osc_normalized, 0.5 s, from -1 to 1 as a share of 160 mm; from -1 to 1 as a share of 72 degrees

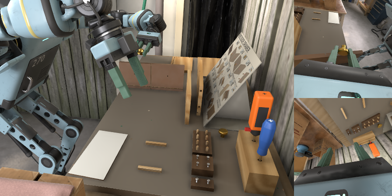R 674 -514 303, 45 -15 -88, 30 95 -1, 68. L 566 72 200, -26 -83 -49, -96 30 0, 30. Base. Camera 802 -1036 551, -16 87 -46, 98 18 0

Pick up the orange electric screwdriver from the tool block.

[-0.003, -0.001, 0.004, -0.001, -0.003, 0.000, -0.24, 0.000, 0.000, 0.000, 0.000, 0.000, 0.000, 1.00, 0.344, -0.247, 0.079]
